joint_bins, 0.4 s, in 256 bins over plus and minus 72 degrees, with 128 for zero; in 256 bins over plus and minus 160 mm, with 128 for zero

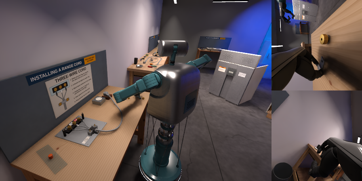R joints 43 109 -93 122 -71 -45 164, 376 -498 132, 65 2 -76, 76 -16 64, 18, tips 17 23 106, 17 70 108, 6 44 75. L joints 57 23 -88 104 11 -47 -1, 470 -36 14, 67 5 -74, -7 100 0, 8, tips 15 -30 124, 16 -61 125, 7 -44 67. Torso joints 346. Base. Camera -474 868 723, 65 -61 -45, -67 -74 4

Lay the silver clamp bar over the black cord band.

128 128 128 128 128 128 128 49 128 128 128 128 128 128 128 128 128 130 130 131 136 130 119 129 0 128 128 128 128 128 128 128 128 125 128 128 128 128
